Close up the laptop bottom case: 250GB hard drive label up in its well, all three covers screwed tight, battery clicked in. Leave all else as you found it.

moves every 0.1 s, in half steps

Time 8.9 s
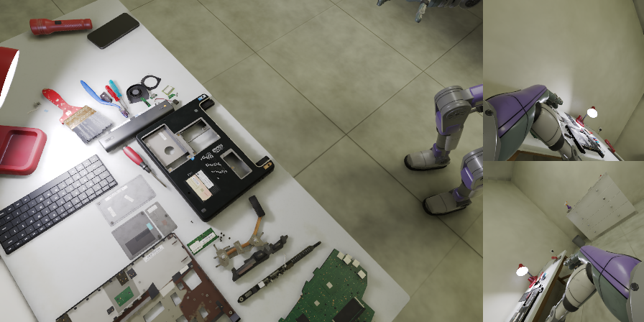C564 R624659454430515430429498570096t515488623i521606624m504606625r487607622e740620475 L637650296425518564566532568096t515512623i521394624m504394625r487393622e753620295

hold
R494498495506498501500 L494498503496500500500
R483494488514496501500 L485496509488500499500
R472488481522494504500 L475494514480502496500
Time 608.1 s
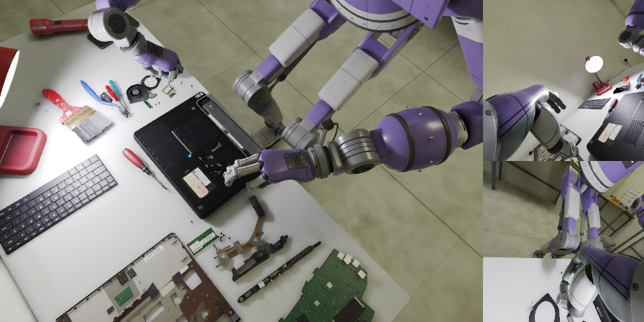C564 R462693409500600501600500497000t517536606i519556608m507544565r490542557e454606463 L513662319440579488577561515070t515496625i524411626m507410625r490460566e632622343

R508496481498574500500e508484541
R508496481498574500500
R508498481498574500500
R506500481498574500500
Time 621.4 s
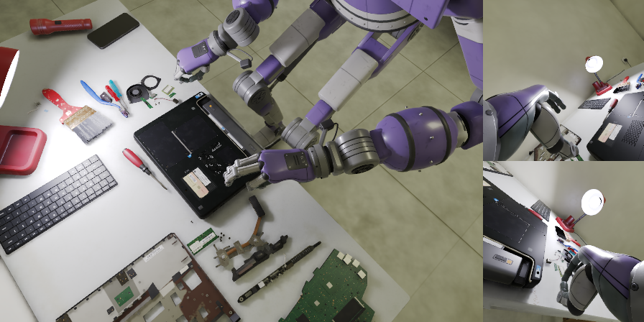C564 R476694408471595509411477461000t518538606i519552608m507544567r490541560e536631482 L513662319440579488577561515070t515496625i524411626m507410625r490460566e632622343

R496500496517460534500
R494500495515458534500t500503499
R494500497515458534500i501497499e465488527
R494502497515460534500
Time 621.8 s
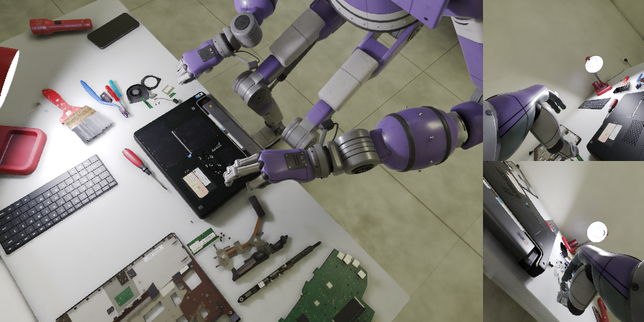C564 R474694407446584507435463433000t518539606i519552608m507544567r490541560e531629487 L513662319440579488577561515070t515496625i524411626m507410625r490460566e632622343

R494502497516458536500t500502499i500498499
R494500497517458534500
R494500497515458534500
R494502497515458534500
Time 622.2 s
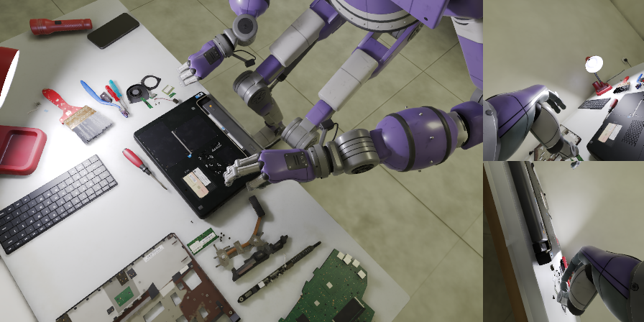C564 R472693406426567496469460414000t517539606i519552608m507544567r490541560e522627491 L513662319440579488577561515070t515496625i524411626m507410625r490460566e632622343

R494502499517460534500
R494502499517458534500
R494502497515460534500
R492502497515458536500
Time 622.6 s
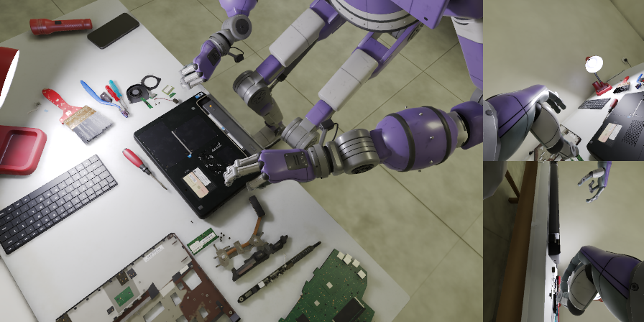C564 R471693405415548479506468405000t517539606i519552608m507544567r490541560e511625493 L513662319440579488577561515070t515496625i524411626m507410625r490460566e632622343

R492502499515458534500
R492502499517458534500
R494502499517458534500
R494504499517460534500
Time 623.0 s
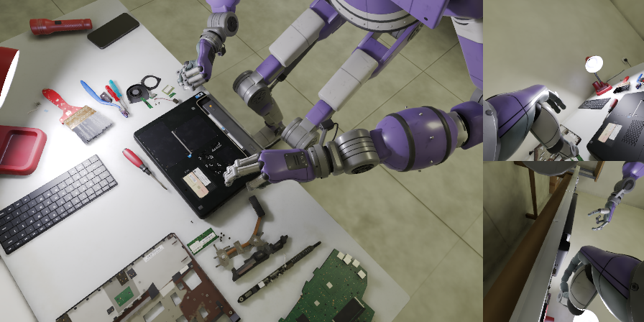C564 R469692404415530457541485410000t517539606i519552608m507544567r490541560e500622494 L513662319440579488577561515070t515496625i524411626m507410625r490460566e632622343

R492508499513460533500
R492512497511462531500
R496514498506474519500
R498514496501486508500
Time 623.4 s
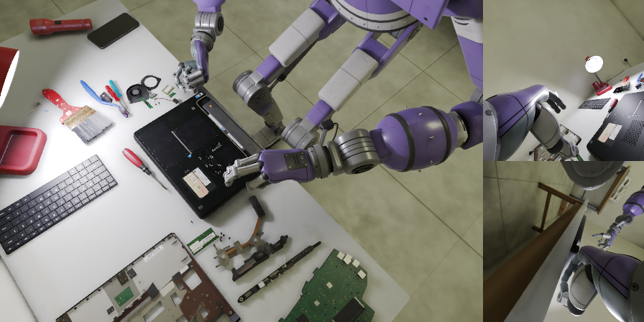C564 R469695403423518439562501421000t517539606i519552608m507544567r490541560e491620491 L513662319440579488577561515070t515496625i524411626m507410625r490460566e632622343

hold
R500504498
hold
hold
R500500500
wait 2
R500504500
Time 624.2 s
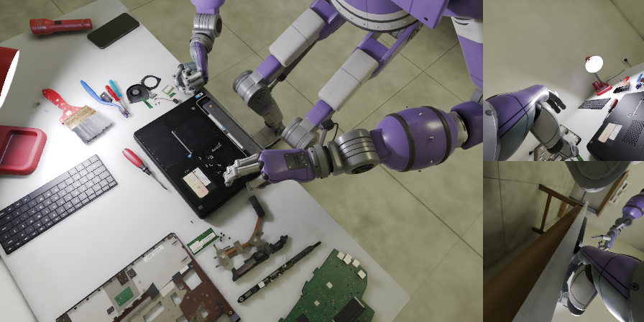C564 R469695403423517438563501422000t517539606i519552608m507544567r490541560e490621490 L513662319440579488577561515070t515496625i524411626m507410625r490460566e632622343

R500506500
R500506500
R500506500
hold
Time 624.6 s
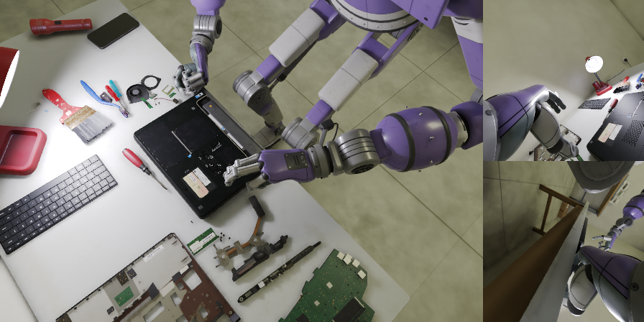C564 R469696403423517438563501422000t517539606i519552608m507544567r490541560e491622489 L513662319440579488577561515070t515496625i524411626m507410625r490460566e632622343

R500502500
R500502502
R500502500
R500502500
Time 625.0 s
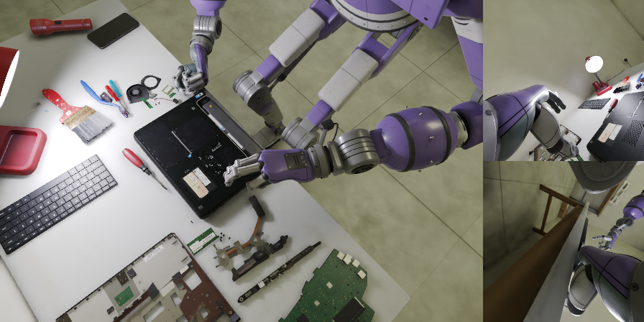C564 R468697403423517438563501422000t517539606i519552608m507544567r490541560e491622489 L513662319440579488577561515070t515496625i524411626m507410625r490460566e632622343

R500504500
hold
hold
R500500500
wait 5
Rt500501499i500499499
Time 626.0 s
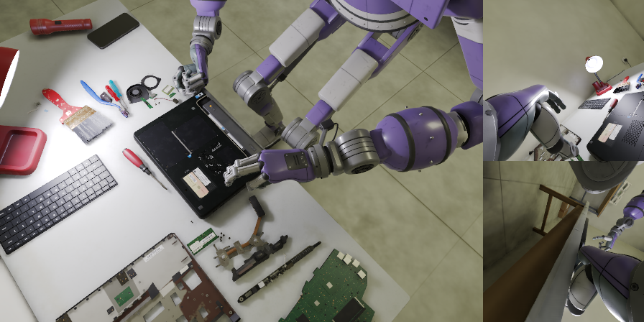C564 R468697403423517438563501422000t517539606i519552608m507544567r490541560e491623489 L513662319440579488577561515070t515496625i524411626m507410625r490460566e632622343

Rt500499500i500499500
Ri500501500
Rt500498500i500502500
Rt500497500i500503500
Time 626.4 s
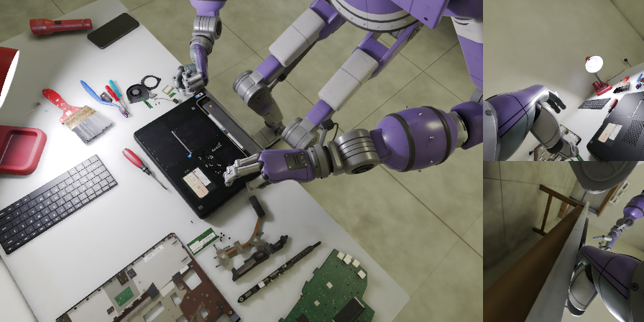C564 R468697403423517438563501422000t517538606i519553608m507544567r490541560e491623489 L513662319440579488577561515070t515496625i524411626m507410625r490460566e632622343

Rt500497500i499504500
Rt500494501i498510500m500500502r500499502
Rt500497500i498510500m500499504r500499504
Ri499509500m500499505r500499504
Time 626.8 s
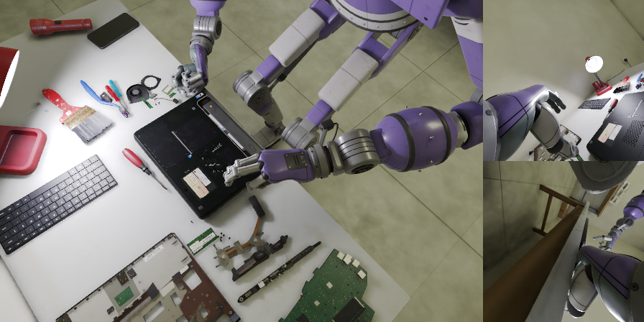C564 R468697403423517438563501422003t517533607i518559607m507544569r490541561e491622489 L513662319440579488577561515070t515496625i524411626m507410625r490460566e632622343

Rr500500503
Rm500500502r500500502
Rt501502499i500499499
Rt501504498i501495498m500500498r500501498
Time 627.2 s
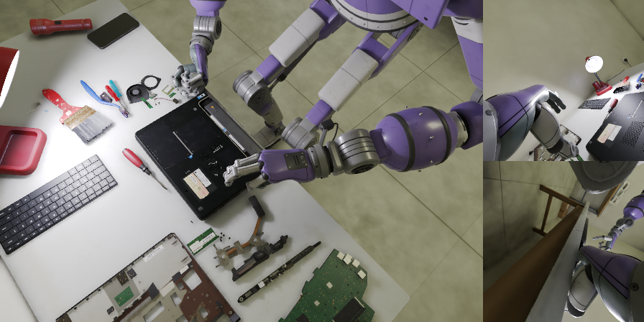C564 R468697403423517438563501422005t517533606i518564607m507543573r490540566e491623489 L513662319440579488577561515070t515496625i524411626m507410625r490460566e632622343

Ri501495499m500500497r500500497
Ri500497500m500500497
Rt500499501i500500501m500500497r500500497
Rt500499501
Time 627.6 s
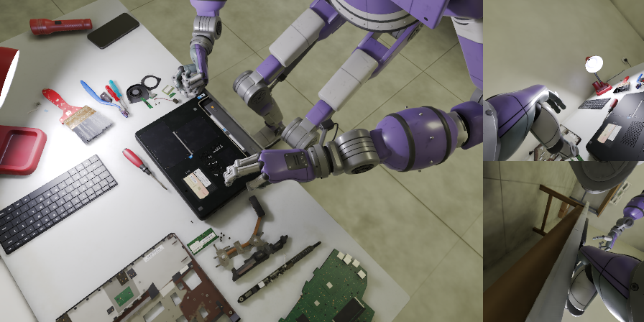C564 R469697403423517438563501422001t518536605i518561607m507543569r490540562e491623489 L513662319440579488577561515070t515496625i524411626m507410625r490460566e632622343

Rm500501498
Ri500499500r500501499
hold
Rt500499500m500500501
R500498500r500500501
R500494500t500498500i500501500m500500502r500499502
R500490500m500500502
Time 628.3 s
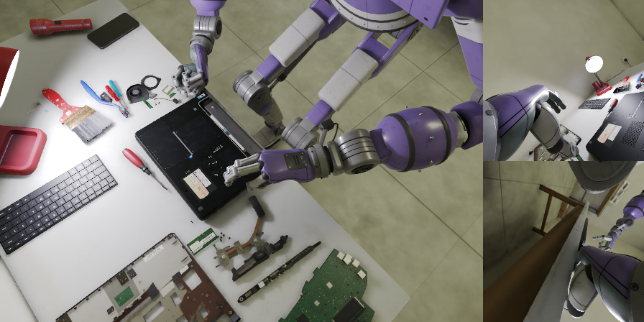C564 R469697403423517438563501422002t518535606i518560607m507544568r490541561e491622489 L513662319440579488577561515070t515496625i524411626m507410625r490460566e632622343

R500486500t500498501i500501501m500500505r500499505
R502484502m500500505
R505482507
R509484509
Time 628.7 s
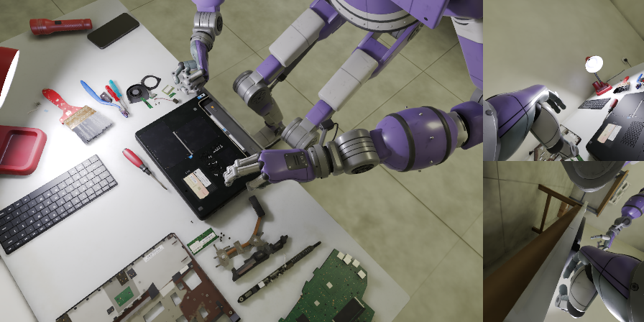C564 R469694403423517438563501422005t518533606i518562608m507544574r490540566e490620492 L513662319440579488577561515070t515496625i524411626m507410625r490460566e632622343

R513488511
R513492509
R509498507
hold
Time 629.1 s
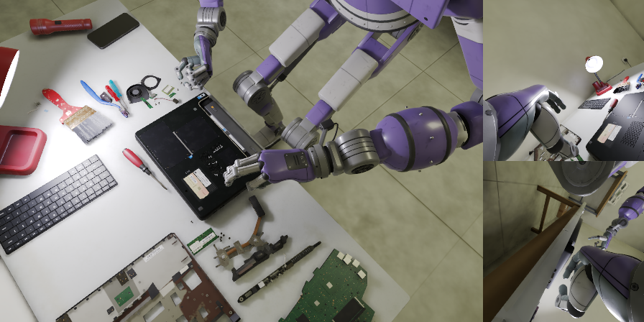C564 R471692405423517438563501422005t518533606i518562608m507544574r490540566e491618493 L513662319440579488577561515070t515496625i524411626m507410625r490460566e632622343

hold
R500500500
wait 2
R498496502511496493500t500496500i499504500
R496492504522492484500
